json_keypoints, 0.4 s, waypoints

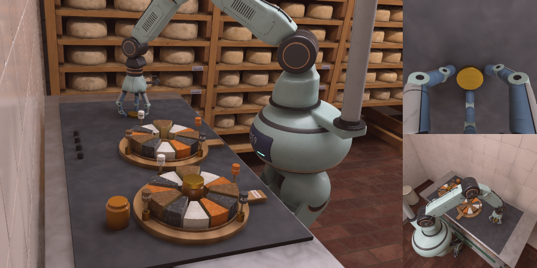R 418 -355 827, 0 0 -100, 35 94 0, 61, tips 0 -39 146, 34 19 146, -33 19 146. Base. Camera 699 1046 1359, -34 -85 -39, -94 34 8
{"arm": {"points": [417.8, -355.0, 946.6, 403.2, -393.0, 826.6, 431.9, -316.9, 826.5], "thumb": [0.0, -38.7, 146.2], "index": [33.7, 19.2, 146.3], "middle": [-33.3, 19.3, 146.2]}, "base": [0.0, 0.0, 0.000]}

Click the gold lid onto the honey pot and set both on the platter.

{"arm": {"points": [418.9, -355.1, 946.5, 409.0, -380.3, 826.6, 428.0, -330.1, 826.5], "thumb": [0.0, -30.7, 145.2], "index": [24.3, 13.8, 144.4], "middle": [-23.8, 13.4, 144.3]}, "base": [0.0, 0.2, 0.000]}
